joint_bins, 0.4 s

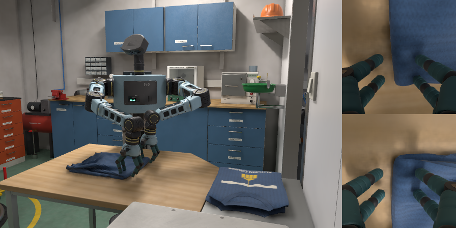R joints 80 9 -99 51 -94 83 -17, 563 -102 31, -7 -12 -99, -49 -86 14, 45, tips 19 -30 131, 19 31 131, -19 31 131, -19 -30 131. L joints 82 22 -104 100 -96 69 -41, 392 1 31, -7 -12 -99, -49 -86 14, 45, tips 19 30 131, 19 -30 131, -19 -30 131, -19 30 131. Torso joints 712. Base. Camera 1816 -161 493, -97 20 -16, 20 98 0

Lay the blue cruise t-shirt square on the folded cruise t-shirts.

125 125 127 122 127 125 126 103 128 128 128 128 128 128 128 128 128 128 128 128 125 126 126 125 126 126 127 103 128 128 128 128 128 128 128 128 128 128 128 128 128 128 128 128
